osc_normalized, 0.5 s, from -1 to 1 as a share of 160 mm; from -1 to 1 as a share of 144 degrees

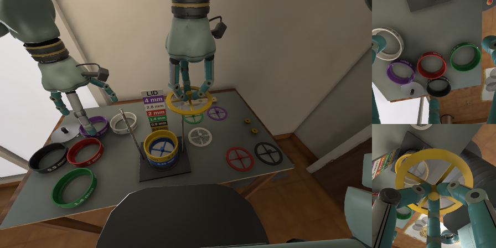R 381 -26 347, -1 0 -100, -98 -19 1, 9, tips 0 -13 146, 11 7 146, -11 6 146. L 409 252 276, 0 0 -100, -92 -40 1, 137, tips 0 77 146, 67 -38 146, -67 -38 147. Base. Head -3 47. Camera 105 -4 537, 68 -4 -73, -6 -100 0

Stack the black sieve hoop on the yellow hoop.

[0.111, 0.468, -0.231, 0.000, 0.000, 0.000, 1.00, 0.000, -0.038, 0.024, 0.044, 0.025, 0.043, -0.044, 0.030, 0.044, 0.013, 0.623, -0.390, -0.001, 0.001, 0.054, -0.94, 0.000, 0.000, 0.000, 0.000, 0.000, 0.000, 0.000, 0.000, 0.000, 0.000, 0.000, 0.000, 0.000, 0.000]
